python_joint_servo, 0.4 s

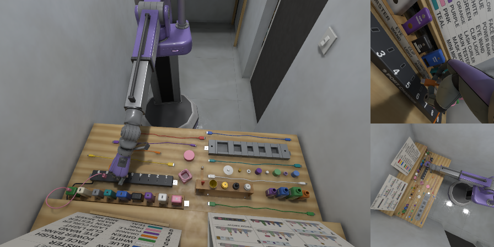R joints 9 78 223 -31 -35 9, 850 -197 64, 5 -42 -91, 99 -12 11, 0, tips 18 34 104, 19 61 104, 7 33 70, -8 28 65, -17 31 56. Torso joints 692. Base. Camera 1134 92 891, -55 4 -83, 9 100 -2
arm.servo_j([0.166, 1.354, 0.223, -0.539, -0.616, 0.157])
arm.gripper.move(0.000)
arm.move_thumb(0.018, 0.034, 0.104)
arm.move_index(0.019, 0.061, 0.104)
arm.move_middle(0.007, 0.033, 0.070)
arm.move_ring(-0.008, 0.028, 0.065)
arm.move_little(-0.017, 0.031, 0.056)
torso.move(0.692)
base.move(0.000, 0.000, 0.000)

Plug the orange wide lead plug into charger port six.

arm.servo_j([0.088, 1.283, 0.232, -1.214, -0.707, 0.560])
arm.move_thumb(0.019, 0.044, 0.098)
arm.move_index(0.021, 0.051, 0.099)
arm.move_ring(-0.008, 0.029, 0.063)
arm.move_little(-0.016, 0.031, 0.058)
